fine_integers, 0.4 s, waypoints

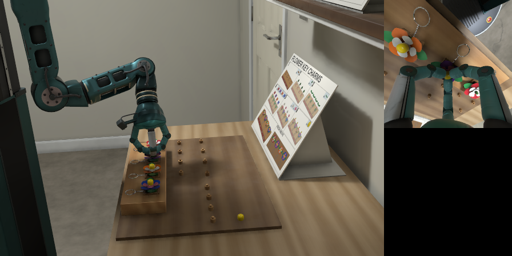R 322 90 63, 0 0 -100, -39 92 0, 9, tips 0 -13 135, 11 6 136, -12 7 136. Base. Camera 707 -1031 592, -21 91 -36, 98 21 -5
32162,9011,6295,-6187,30799,-37,947,0,-1341,13545,1073,619,13597,-1153,666,13616,0,0,0

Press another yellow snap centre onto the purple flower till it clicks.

32165,9018,5379,-6202,30860,-46,0,0,-341,12845,-427,-281,12397,447,-334,12116,4,0,0
